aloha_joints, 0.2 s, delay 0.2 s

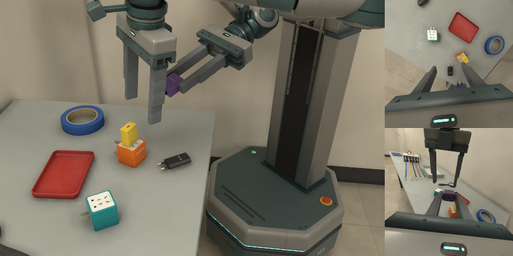R joints 105 -17 -122 109 -146 100 -49, 607 165 205, 95 4 -30, 6 -99 8, 39. L joints 93 33 -87 81 -86 88 45, 711 194 199, 5 -12 -99, -5 -99 11, 80. Torso joints 692. Camera 1036 767 588, -51 -65 -56, -79 61 0
[1.624, 0.584, -1.518, 1.422, -1.502, 1.539, 0.793, 0.62, 1.829, -0.293, -2.134, 1.908, -2.542, 1.747, -0.847, 0.30, 0.692]

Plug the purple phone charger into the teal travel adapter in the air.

[1.519, 0.687, -1.543, 1.572, -1.836, 1.213, 0.803, 0.62, 1.829, -0.293, -2.134, 1.909, -2.543, 1.747, -0.847, 0.23, 0.692]
